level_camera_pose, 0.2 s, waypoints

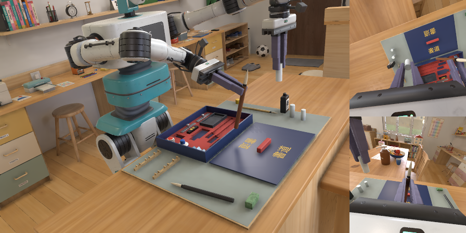R 178 345 926, 70 38 -61, -65 0 -76, 14. L 332 308 1022, 0 100 -1, -78 0 -62, 21. Base. Camera 554, -6 41 91, 99 14 0
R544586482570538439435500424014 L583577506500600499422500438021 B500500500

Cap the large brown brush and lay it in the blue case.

R553592486575518436435500424000 L567566494500600500422500437000
